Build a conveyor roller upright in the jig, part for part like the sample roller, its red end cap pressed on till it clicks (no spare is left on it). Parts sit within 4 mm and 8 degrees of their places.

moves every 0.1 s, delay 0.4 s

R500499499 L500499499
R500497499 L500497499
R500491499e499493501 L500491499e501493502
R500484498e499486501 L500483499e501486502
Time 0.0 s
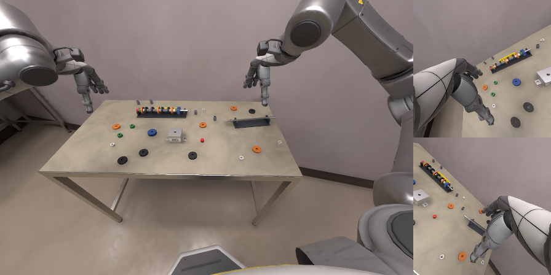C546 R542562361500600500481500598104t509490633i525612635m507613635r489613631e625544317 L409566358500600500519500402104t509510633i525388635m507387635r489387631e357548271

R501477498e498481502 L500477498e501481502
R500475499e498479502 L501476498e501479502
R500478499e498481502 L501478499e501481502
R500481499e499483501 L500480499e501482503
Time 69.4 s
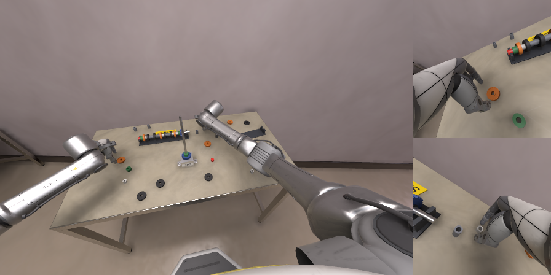C546 R496656424491600498479500598015t515528634i516573636m507547579r489544571e554606325 L386648359508600504548500412031t513482634i516416635m506453580r489457571e362596251

Rt501504500i501493500
R501500498t501504500i501493499
Rt501504500i501493499
Rt500503499i500494498
Rt501510497i501488496m500500498r500500498
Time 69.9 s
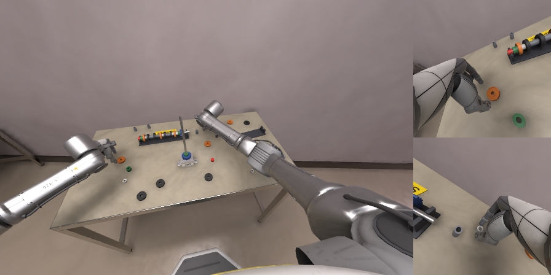C546 R496656424491600499479499598007t516534634i517569636m507547580r489544571e554606325 L386648360508600504548500412031t513482634i516416635m506453580r489457571e362596251

Rt502516494i503482493m500500496r500500497
R501499499t502518494i503482494r500500497
R502493499t502518494m500500497r500500497
R502485498t501517494m500500497r500500497
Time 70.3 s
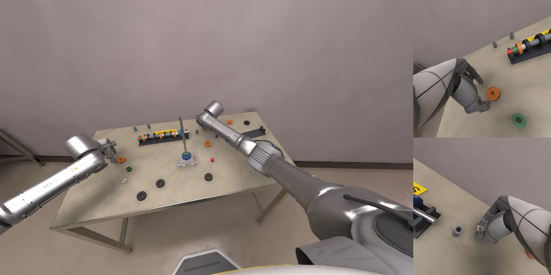C546 R496656424491600499479499598004t516536635i517565636m507547580r489544571e555606325 L386648360508600504548500412031t513482634i516416635m506453580r489457571e362596251

R502473494500498500500t502517494m500500497r500500497
R501464488500495500500t502517494m500500497r500501497
R498460478500491500500t501517494i503482493m500500497r500501497e520495503
R494459469499488500500t501517494m500500497r500501497
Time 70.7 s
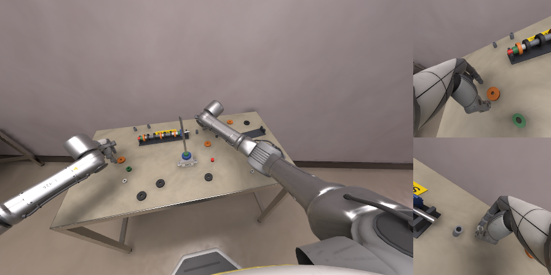C546 R496656424491600498479500598002t516537634i517564636m507547576r489544568e555606325 L386648359508600504548500412031t513482634i516416635m506453580r489457571e362596251

R492459465499487500500t501517494m500500497r500501497
R491459465499486500500t501517494m500500497
R492458465499485500500t501517495m500501498r500501498
R492458465499486500500t501517495m500501498r500501499
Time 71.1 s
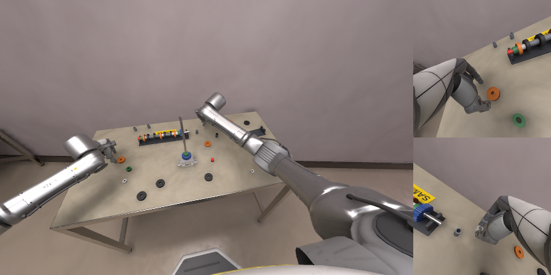C546 R496644420491600499474499597002t516537634i517564636m507547573r489544564e562606326 L386648359508600504548500412031t513482634i516416635m506453580r489457571e362596251

R492459464498486500500t501517495i503483494m500501499
R491459464498485500500t502518494
R491459465499486500500t502518494
R491458464499486500500t502518494
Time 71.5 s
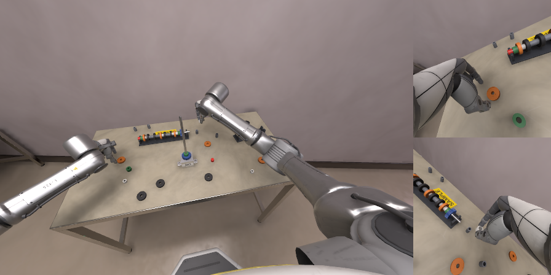C546 R492624404492600498453499588003t516536634i517563636m507548569r489546561e569604326 L386648359508600504548500412031t513482634i516416635m506453580r489457571e362596251

R492458464498486500500t502518494
R492459465498486500500t502518494
R491459465499486500500t502518494
R492461467499487500500t502518494
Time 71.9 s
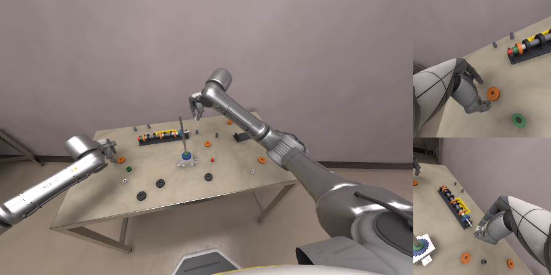C546 R489609391493600496438499578003t516536634i517563636m507549568r489546560e572600328 L386648360508600504548500412031t513482634i516416635m506453580r489457571e362596251

R492469472499491500500t502518494
R492477479499495500500t502518494
R494485486t502518494
R497491492t502518494
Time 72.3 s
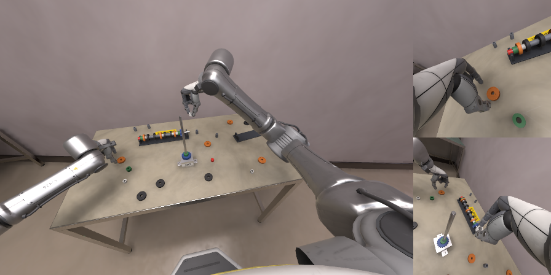C546 R484589374494600494422499562003t516536634i517563636m507549568r489546560e571593333 L386648360508600504548500412031t513482634i516416635m506453580r489457571e362596251

R499495496t502518494
Rt502518494
R501499498t502518494
Rt502518494
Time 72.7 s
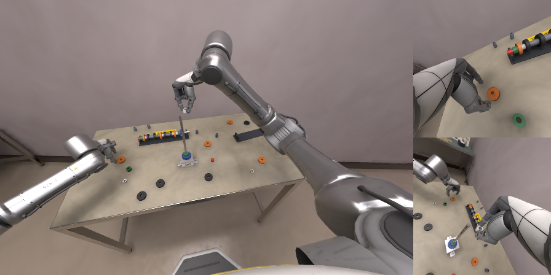C546 R481579364495600493417500555003t516536634i517563636m507549568r489546560e568587336 L386648360508600504548500412031t513482634i516416635m506453580r489457571e362596251

Rt502518494
Rt502518494
Rt502518494
Rt502518494
Rt502518494
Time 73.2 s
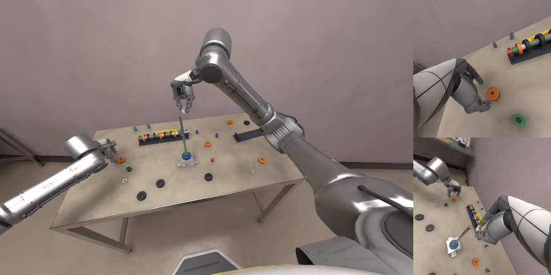C546 R480578363495600493416500555003t516536634i517563636m507549568r489546560e567587336 L386648360508600504548500412031t513482634i516416635m506453580r489457571e362596251

Rt502518494
Rt502518494
R501499499t502518494
R498499495t502518494
R495499490t502518494
R494500488t502518494e499498501
R494500489t502518494e502495502
R497501492t502518494e505494502
R500503497t502518494e507496501
R501506499t502518494e506500499
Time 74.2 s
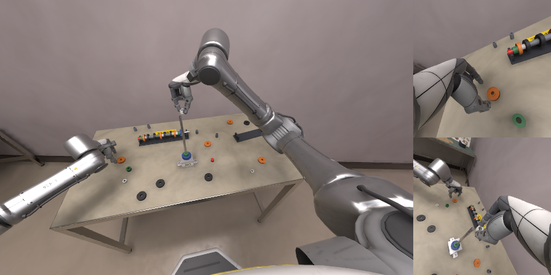C546 R478578361495600493416500555003t516536634i517563636m507549568r489546560e566587336 L386648360508600504548500412031t513482634i516416635m506453580r489457571e362596251

R501509499499500501500t502518494
R502515500496500503500t502518494
R503521501492500506500t502518494
R503526502488500508500t502518494
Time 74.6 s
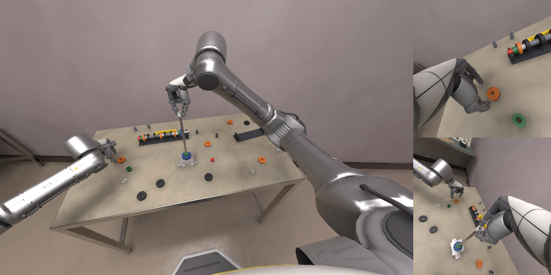C546 R477580359495600493417500555003t516536634i517563636m507549568r489546560e568585337 L386648360508600504548500412031t513482634i516416635m506453580r489457571e362596251

R503530502486500510500t502518494
R503533502486500510500t502518494
R503536501488500508500t502518494
R503541500493500505500t502518494
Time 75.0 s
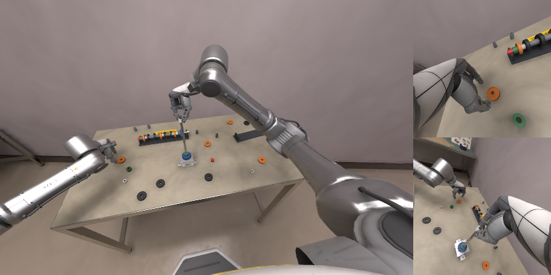C546 R477588359489598484416500555003t516536634i517563636m507549568r489546560e571590334 L386648360508600504548500412031t513482634i516416635m506453580r489457571e362596251

R502547500t502518494
R501550499t502518494
R501551499t502518494
R501546499t501518494e499522481
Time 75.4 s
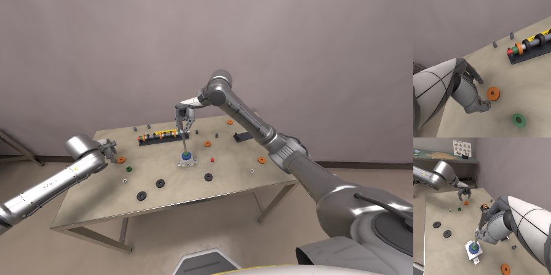C546 R477603359478591466416500555003t516536634i517563636m507549568r489546560e574603326 L386648360508600504548500412031t513482634i516416635m506453580r489457571e362596251

R501540499t501515495i502486495
R501528499t501506498i501495498
R501515499500500500500t500499500i500501500
R501505499
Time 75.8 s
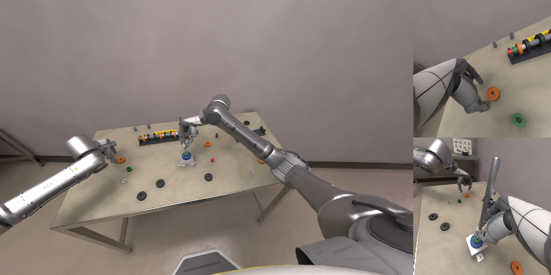C546 R477622359477591465416500555003t516536634i517563636m507549568r489546560e576613318 L386648360508600504548500412031t513482634i516416635m506453580r489457571e362596251

Rt500499500
Rt500499500i500501500
Rt500498500i500502500
Rt499494499i499507499m500500502r500499503
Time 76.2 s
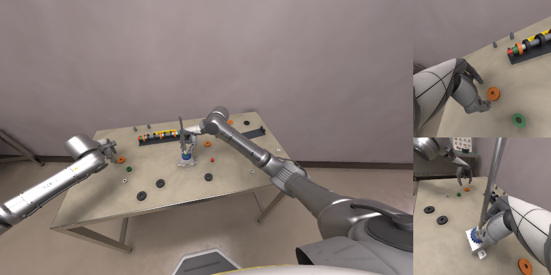C546 R477635359477591464416500554005t516535634i517565636m507549568r489546560e576619313 L386648360508600504548500412031t513482634i516416635m506453580r489457571e362596251

Rt499494500m500500504r500499506
Rt499497500m500499505r500499506
Ri500501500m500499508r500499506 L502500500
Rm500500505r500499505 L504505501
